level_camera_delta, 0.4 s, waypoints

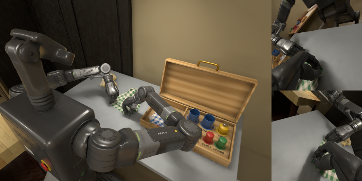R -50 709 676, 0 100 0, -88 0 48, 0, tips 15 42 124, 24 58 125, 6 54 125, -10 41 57, -22 41 52. L -176 708 791, 0 100 0, -40 0 91, 1, tips 16 -39 125, 23 -60 125, 7 -49 127, -9 -40 58, -21 -40 53. Base. Camera 724, -1 62 79, 100 1 0

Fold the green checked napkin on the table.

R500492498500501500500t500510497i499494498m500494497r499503499l500500500 L496493500500497500499t500487495i500503499m499508496r499498499l500499499 B500500500
